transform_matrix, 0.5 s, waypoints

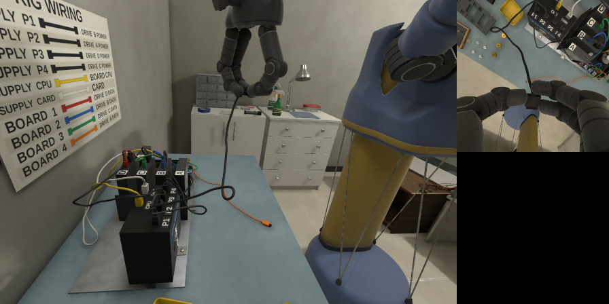R 382 -836 1173, 0 1 -100, -84 -54 -1, 10, tips 0 -19 158, 15 6 161, -15 19 160. Base. Camera 787 -902 1231, -91 9 -41, 7 100 7
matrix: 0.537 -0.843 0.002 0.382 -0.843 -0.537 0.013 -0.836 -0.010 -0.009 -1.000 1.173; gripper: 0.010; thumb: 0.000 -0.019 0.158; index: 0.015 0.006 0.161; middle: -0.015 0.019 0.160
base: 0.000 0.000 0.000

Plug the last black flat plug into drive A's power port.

matrix: 0.531 -0.847 0.015 0.360 -0.847 -0.531 -0.016 -0.768 0.022 -0.004 -1.000 1.001; gripper: 0.000; thumb: 0.000 -0.012 0.154; index: 0.015 0.000 0.157; middle: -0.015 0.013 0.157
